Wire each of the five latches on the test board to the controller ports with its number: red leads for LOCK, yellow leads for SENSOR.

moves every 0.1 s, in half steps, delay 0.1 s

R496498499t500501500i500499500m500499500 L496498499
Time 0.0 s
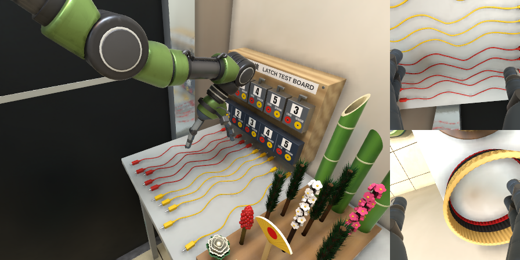C535 R578608202500600500594500533126t500425646i512574647m488574647e513524206 L513608391500600500405500467126t500575645i512426647m488426647e464524347

R501500496500496492500t500509500i500491500m500491500 L513488497503516488500
R506502491499492481500t500512500i500488500m500488500 L539472494510540472500
R508498488498488470500t500511499i500489499m500489499 L555450480515562461500
R505492483495486465500t500510499i500490499m500490499 L555430465518574457500
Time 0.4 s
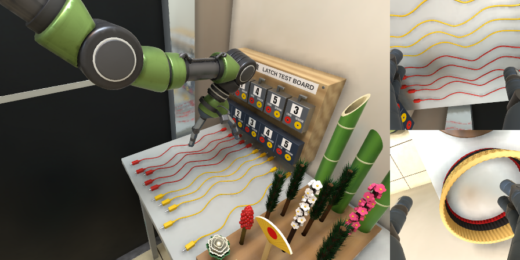C535 R580609202506600500593494535111t500435646i512563647m488563647e510527206 L518606391510599503402510481126t500575645i512426647m488426647e461528344

R499482479495484464500t500511500i500489500m500489500 L546414444521582460500
R496474478494484463500t500512500i500488500m500488500 L536402429525588463500
R490466476493484465500t500512500i500488500m500488500 L523390409527592468500
R482456474491486466500t500512500i500488500m500488500 L509382391530594475500
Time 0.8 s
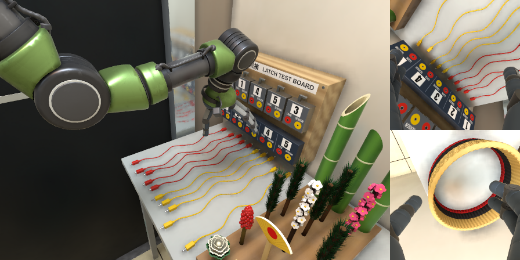C535 R580605198528596499586476544085t500449645i512550647m488550647e496537205 L527590381535594504411532532126t500575645i512426647m488426647e450539331

R475446470488486468500t500512500i500488500m500488500 L495380376532594480500
R468438466488486470500t500512500i500488500m500488500 L483382367533594484500
R462430463485488471500t500512500i500488500m500488500 L472388362534592489500
R455422459485490473500t500512500i500488500m500488500 L464394358533592492500
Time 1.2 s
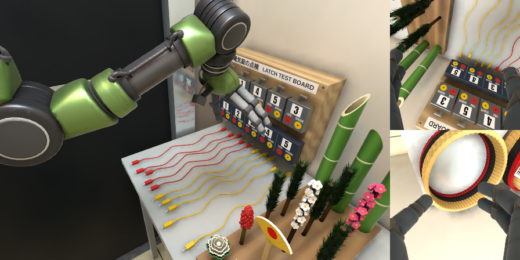C535 R576594192548588495575462555052t500465646i512534647m488534647e476546204 L526567356547588497454527584126t500575645i512426647m488426647e433547316

R448416457483492472500t500512500i500488500m500488500 L459404354533590494500
R442412453482492474500 L454412351534590497500
R438412452483494479500t500511497i500492498m500492498 L451422346534592499500
R437412452482496483500t500503500i500497500m500497500 L448430343533594501500
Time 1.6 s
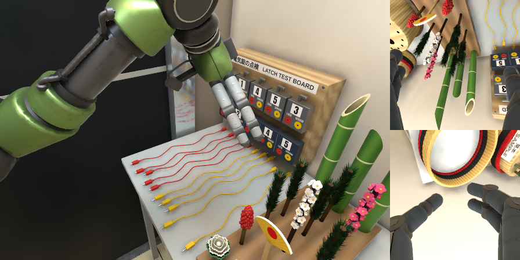C535 R568581184560579491566457562030t500476645i512523647m488523647e464548204 L519553333545589492499510600126t500575645i512426647m488426647e424549311

R432416452481500486500t500509497i500493498m500493498 L449442337531596502500
R430418452480502488500t500519492i500484495m500484495 L450456333529596502500
R429420449482504491500t500502500i500498500m500498500 L449470331528596504500
R427422449483504493500t500508497i500493498m500493498 L448482328526594505500
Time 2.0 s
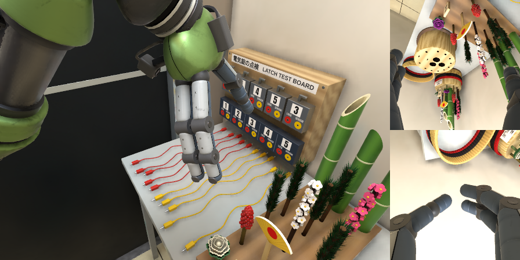C535 R557566175567572483562459567004t500491640i512512643m488512643e452550204 L511543304537592486554491584126t500575645i512426647m488426647e417550308

R423426448483508495500t500488505i500508503m500508503 L444494327523592506500
R421430449482510497500t500491504 L441504328521590508500
R419434449484512500500 L437514329518586509500
R417438448485514502500 L429520333516582509500
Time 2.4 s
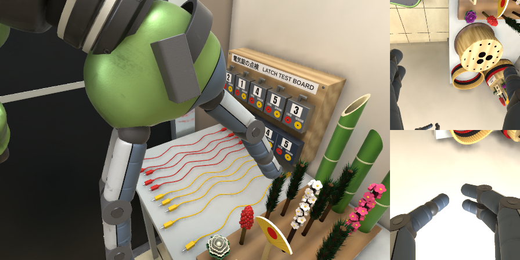C535 R544553166568568472564464568019t500482645i512517646m488517646e443550205 L501542274525595483590484541126t500575645i512426647m488426647e415550307

R431452456489512503500 L441520368511564507500
L463512423505538505500
R484490491
L495502495
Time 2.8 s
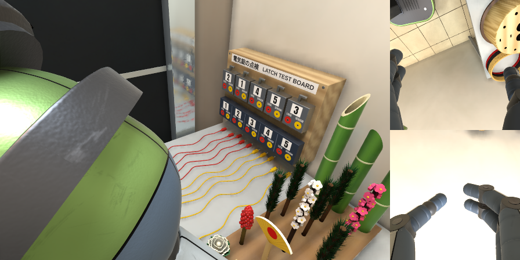C535 R533545159565567465568469566022t500480646i512519646m488519646e439549206 L492544254515597483599485507126t500575645i512426647m488426647e417550304

L498502499
hold
hold
hold
R496498501 L496498499
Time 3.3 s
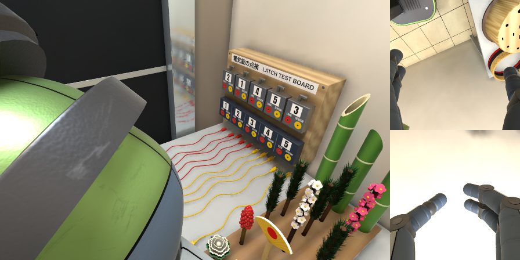C535 R533545159565567464568469566022t500480646i512519646m488519646e439549206 L492545254515597482599486506126t500575645i512426647m488426647e417550304

hold
L496500501
hold
hold
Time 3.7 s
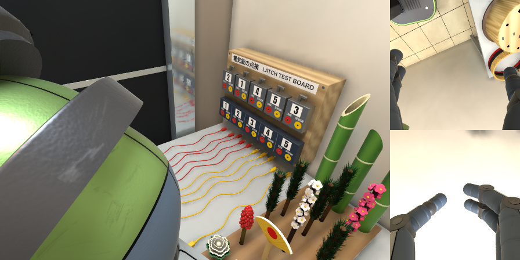C535 R533545159565567464568469566022t500480646i512519646m488519646e439549206 L492545254514597482599486507126t500575645i512426647m488426647e417549304

hold
hold
B501501505
B503503512
L498498501 B505506521
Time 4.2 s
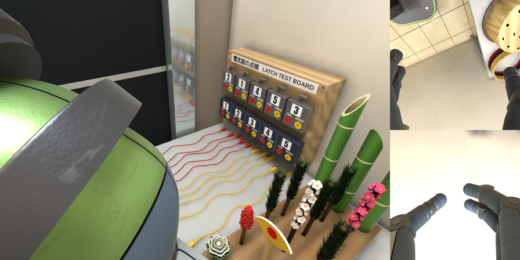C535 R534545159565567465568469566022t500480646i512519646m488519646e439549207 L492545254515597483599486507126t500575645i512426647m488426647e417550305

B507509528
R498496506 B509511536
B511513544
B513515552
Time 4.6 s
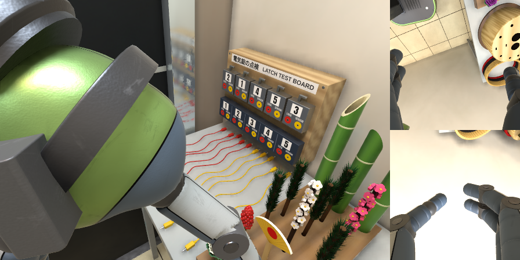C535 R542545173568567470563469571022t500480646i512519646m488519646e443549213 L493545264516597484598486515126t500575645i512426647m488426647e414550309

B514517558
B515518563
B516520568
B517521574
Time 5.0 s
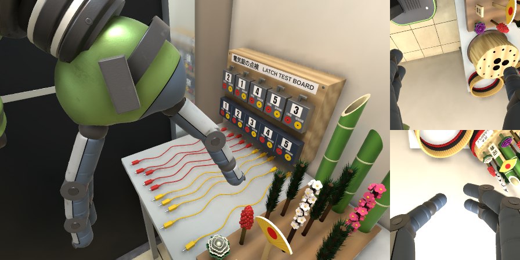C535 R556545204572567481550469581022t500480646i512519646m488519646e452549227 L493545286518597487594487531126t500575645i512426647m488426647e407550317

B518523578
B519524581
B520525583
B520525585
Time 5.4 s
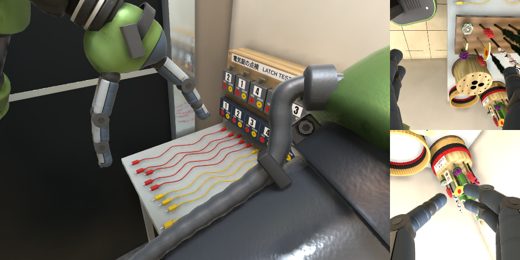C535 R566545250574567498531469590022t500480646i512519646m488519646e460549249 L486545315521597491585487551126t500575645i512426647m488426647e396550326

B520526585
B520526585
B519525585
B519524584
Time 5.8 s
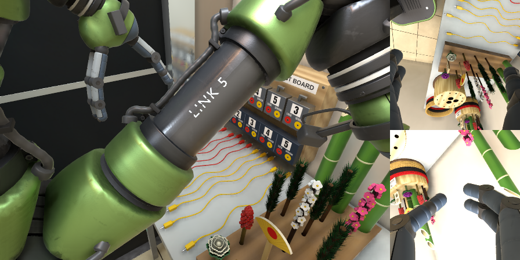C535 R565545301572567516507469595022t500480646i512519646m488519646e462549274 L471545345522597496570487571126t500575645i512426647m488426647e381550333

B519524581
B518523577
B517522573
B516520569
